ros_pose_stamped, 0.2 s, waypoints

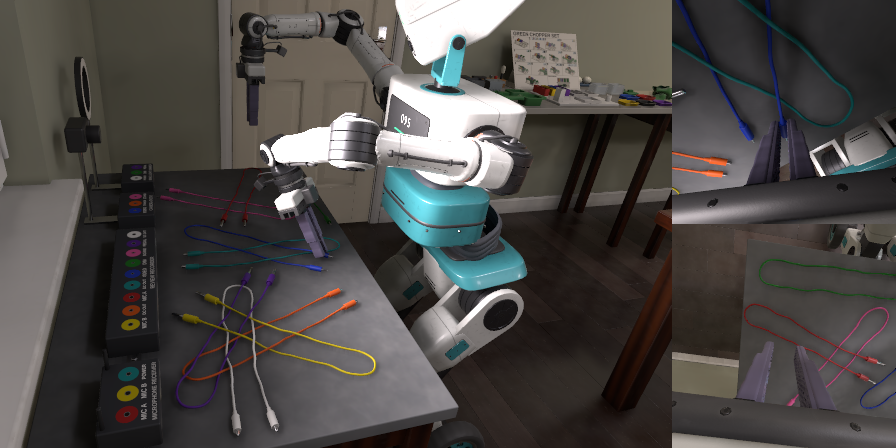R 419 -439 920, 0 0 -100, 0 100 0, 30. L 333 23 743, -38 27 -88, -59 -81 0, 10. Base. Camera 668 994 1370, -31 -82 -47, -95 31 9
right_pose: {position: {x: 0.4193, y: -0.4390, z: 0.9198}, orientation: {x: 0.000, y: -1.000, z: -0.001, w: 0.002}}
right_gripper: {position: 0.0297}
left_pose: {position: {x: 0.3330, y: 0.0234, z: 0.7427}, orientation: {x: -0.923, y: 0.299, z: 0.229, w: 0.074}}
left_gripper: {position: 0.0103}
base: {forward: 0.0000, left: 0.0000, turn_left: 0.000}

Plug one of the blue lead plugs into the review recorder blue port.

right_pose: {position: {x: 0.4191, y: -0.4389, z: 0.9206}, orientation: {x: 0.000, y: -1.000, z: -0.001, w: 0.002}}
left_pose: {position: {x: 0.3446, y: 0.0256, z: 0.7779}, orientation: {x: -0.929, y: 0.296, z: 0.211, w: 0.068}}
left_gripper: {position: 0.0000}
base: {forward: 0.0001, left: 0.0000, turn_left: 0.000}
